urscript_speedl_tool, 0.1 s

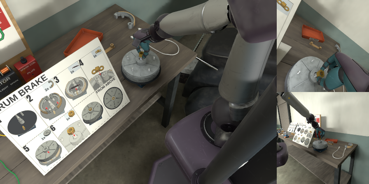R 11 705 682, 0 100 0, -58 0 81, 9, tips 15 29 124, 16 61 125, 7 44 70, -10 40 62, -21 39 56. Base. Camera 843, 0 82 57, 100 0 0

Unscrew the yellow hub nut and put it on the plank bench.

speedl(in_tool([-0.156, -0.007, 0.004, 0.00, 0.01, 0.59]), a=5)
rq_move(255)
set_thumb([0.000, 0.000, 0.000])
set_index([0.000, 0.000, 0.000])
set_middle([0.000, 0.001, -0.016])
set_ring([0.000, -0.001, -0.014])
set_little([-0.001, 0.010, -0.005])
set_base([0.000, 0.000, 0.00])
